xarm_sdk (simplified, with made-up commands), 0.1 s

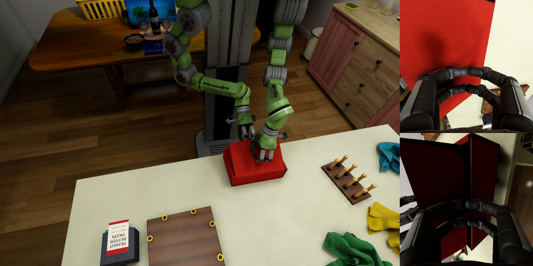R 419 -7 94, 77 2 -63, -63 -1 -77, 0, tips 18 -7 130, 18 5 130, -18 6 130, -18 -5 129. L 519 3 135, 15 -17 -97, 99 2 15, 0, tips 18 9 130, 18 -4 129, -18 -7 130, -18 7 130. Base. Camera 959 -293 929, -61 7 -79, 14 99 -3
right.set_servo_cartesian([419.4, -7.2, 93.6, -129.3, 0.2, -88.8])
right.set_gripper_position(0)
right.move_thumb(18.4, -6.6, 129.5)
right.move_index(18.4, 4.8, 129.7)
right.move_middle(-18.4, 6.3, 130.1)
right.move_ring(-18.4, -4.9, 128.9)
left.set_servo_cartesian([519.0, 3.3, 134.5, 171.2, 9.9, 89.6])
left.set_gripper_position(0)
left.move_thumb(18.4, 8.7, 129.7)
left.move_index(18.4, -3.9, 128.7)
left.move_middle(-18.4, -6.7, 130.2)
left.move_ring(-18.4, 6.5, 130.1)
base.move(0.0, 0.0, 0.0)

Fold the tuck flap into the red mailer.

right.set_servo_cartesian([419.9, -6.7, 93.5, -129.9, 0.4, -88.8])
right.move_thumb(18.3, 1.7, 123.7)
right.move_index(18.4, -8.8, 120.4)
right.move_middle(-18.4, -9.4, 120.5)
right.move_ring(-18.4, 7.7, 121.1)
left.set_servo_cartesian([519.0, 3.4, 129.9, 171.1, 9.9, 89.8])
left.set_gripper_position(2)
left.move_thumb(18.4, 7.1, 129.0)
left.move_index(18.4, -4.3, 128.6)
left.move_middle(-18.4, -5.2, 129.3)
left.move_ring(-18.4, 4.3, 128.8)
